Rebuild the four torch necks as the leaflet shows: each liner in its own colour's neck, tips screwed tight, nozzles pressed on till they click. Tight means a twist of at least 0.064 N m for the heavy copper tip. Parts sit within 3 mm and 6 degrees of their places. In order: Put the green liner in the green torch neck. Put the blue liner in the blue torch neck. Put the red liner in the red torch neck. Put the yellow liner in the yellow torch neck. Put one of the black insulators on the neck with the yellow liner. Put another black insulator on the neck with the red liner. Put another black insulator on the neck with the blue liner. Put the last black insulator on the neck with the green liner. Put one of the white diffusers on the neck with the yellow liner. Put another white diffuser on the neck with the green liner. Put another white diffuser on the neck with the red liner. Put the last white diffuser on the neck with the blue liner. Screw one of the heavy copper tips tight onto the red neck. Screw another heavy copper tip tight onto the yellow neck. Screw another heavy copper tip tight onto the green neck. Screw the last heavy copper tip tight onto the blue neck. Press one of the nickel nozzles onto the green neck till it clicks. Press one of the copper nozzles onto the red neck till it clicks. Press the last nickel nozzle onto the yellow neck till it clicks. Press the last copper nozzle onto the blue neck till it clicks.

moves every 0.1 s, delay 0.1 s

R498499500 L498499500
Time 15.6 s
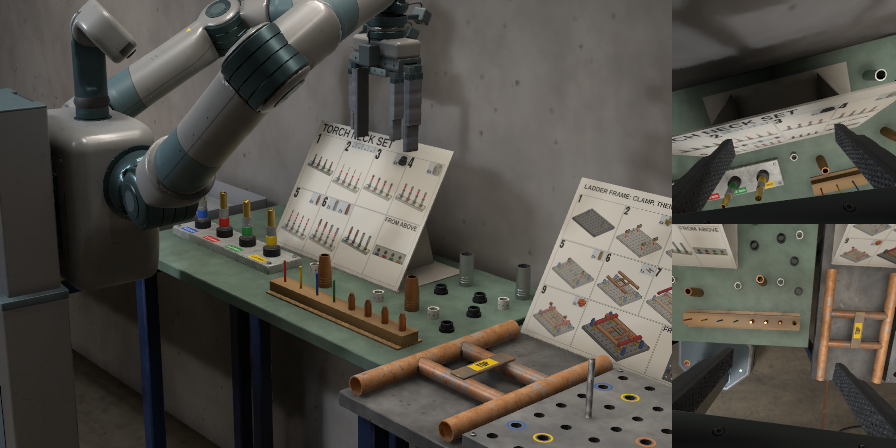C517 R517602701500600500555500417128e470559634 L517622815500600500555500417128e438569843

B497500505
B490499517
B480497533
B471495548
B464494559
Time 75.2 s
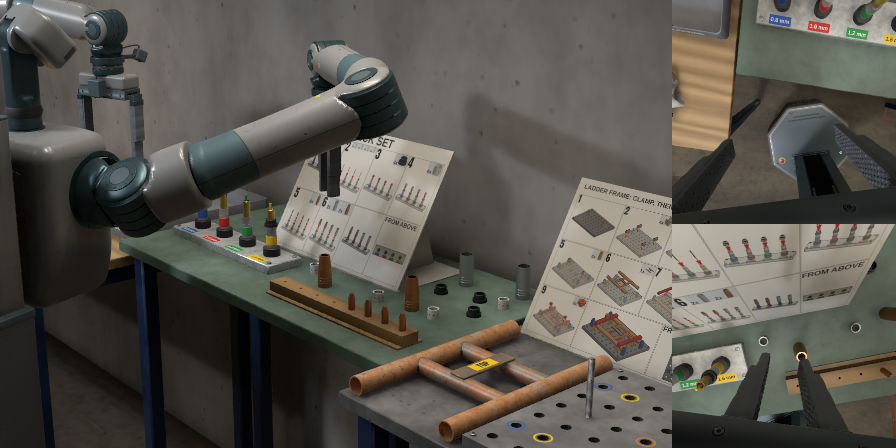C517 R495646780499600500533500406036e510584698 L380633813500600500583500445128e304560851

R549522460500501499500e506529460
R549523461e504528462
R548524461499502499500e502526464
R548525461
R548525461
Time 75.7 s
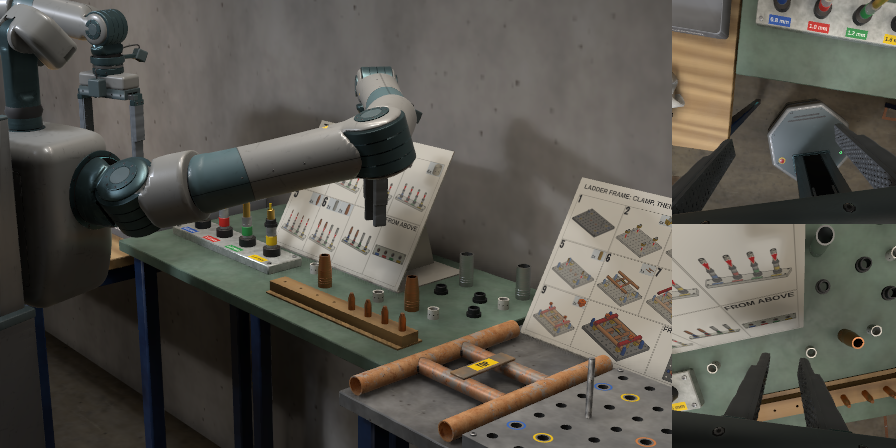C517 R517657763500600500532500405036e513597679 L380633813500600500583500444128e304559851

R548525461500501499500
R547525461500502499500
R547525461
R547525461e496516480
R547526462500501499500e496513483
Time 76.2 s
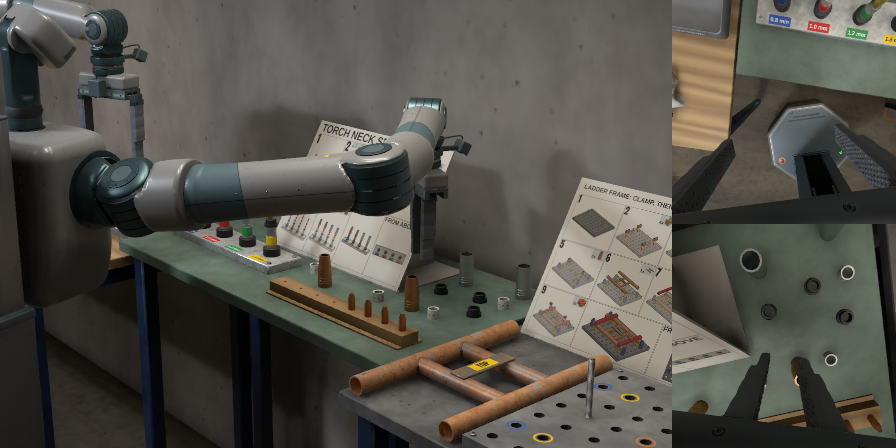C517 R539669745499600500530500405036e512608666 L380633813500600500583500444128e304559851

R547526462
R544526464500502499500
R535524471
R524519481
R512511490
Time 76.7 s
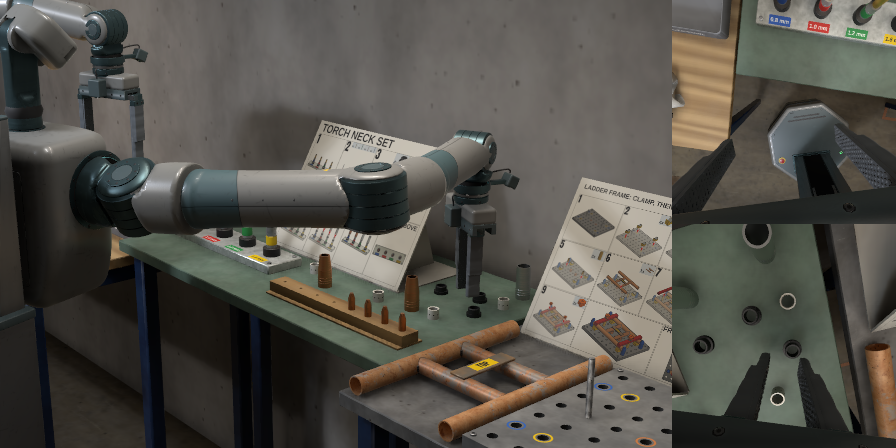C517 R558681730499600500528501404036e510614660 L380633813500600500583500444128e304560851

hold
R500500499
hold
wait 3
R498497501
hold
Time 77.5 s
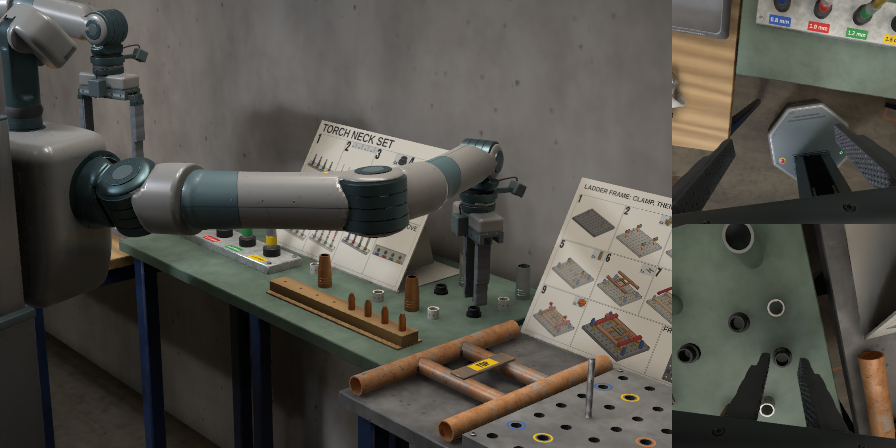C517 R560683729500600500528500404036e510615659 L380633813500600500583500444128e304560851

hold
hold
R498505501
R498511501
R498515501
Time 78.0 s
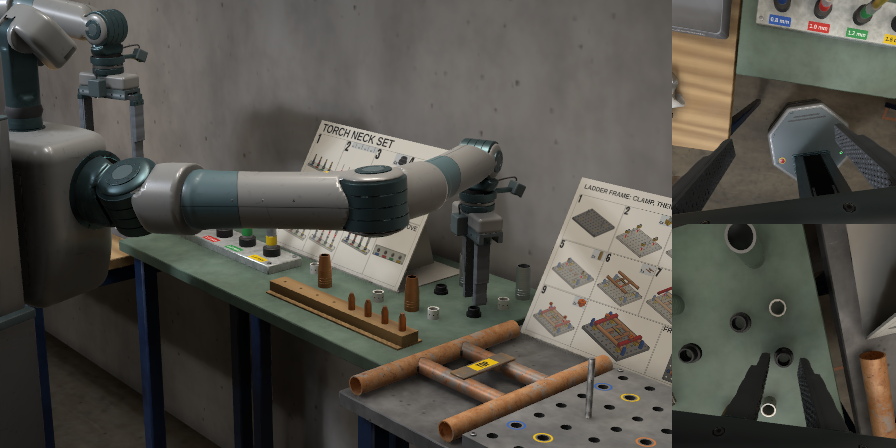C517 R560684729500600500528500404036e510615659 L380633813500600500583500444128e304559851

R499514500
R499509499
R499504499500500500500
hold
R498499500500500500481
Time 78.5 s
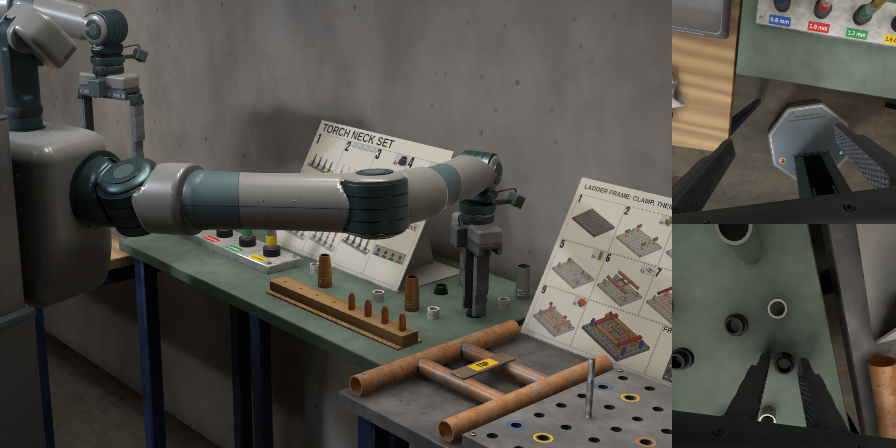C517 R560689729500600500528500404036e511616660 L380633813500600500583500444128e304559851

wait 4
R499498499500500500496
hold
hold
hold
R494491504
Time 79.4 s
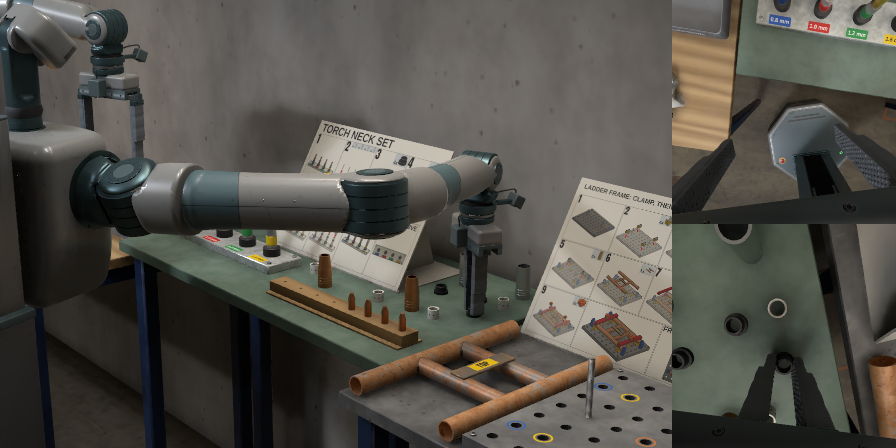C517 R560689729500600500528500404021e511616660 L380633813500600500583500444128e304560851

R488483510
R475476521500499500500
R464474531e503487512
R455474539e504484516
R451476541500499500500e505484520
